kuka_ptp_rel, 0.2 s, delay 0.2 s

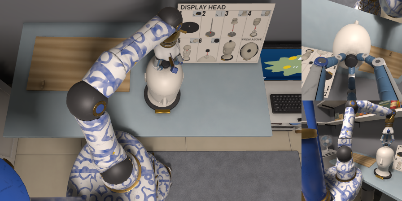R joints 149 -20 111 96 18 78 -115, 434 -167 323, -1 0 -100, 27 96 -1, 30, tips 0 -25 147, 19 11 148, -18 10 147. Torso joints 572. Base. Camera -29 -116 1213, 33 0 -94, 1 -100 0

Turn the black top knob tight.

PTP_REL {A1 -1.88, A2 -3.04, A3 -4.92, A4 -0.02, A5 3.69, A6 1.28, A7 15.65}
GRIP(11.5)
SET_thumb({thumb_x 0.0, thumb_y 7.9, thumb_z -3.3})
SET_index({index_x -10.2, index_y -5.6, index_z -5.7})
SET_middle({middle_x 9.2, middle_y -6.6, middle_z -4.9})
